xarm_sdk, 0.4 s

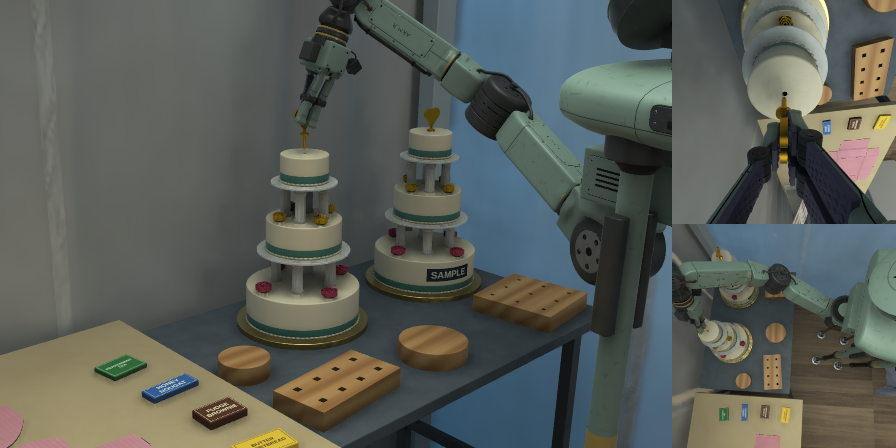R 791 248 427, -2 37 -93, -100 -5 0, 6. Base. Camera -648 1083 727, 81 -51 -30, -53 -85 2
arm.set_servo_cartesian([791.1, 248.2, 426.6, -179.9, 21.9, -86.9])
arm.set_gripper_position(40)
base.move(0.0, 0.0, 0.0)

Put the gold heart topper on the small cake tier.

arm.set_servo_cartesian([790.2, 249.1, 403.9, -179.9, 21.9, -86.9])
arm.set_gripper_position(50)
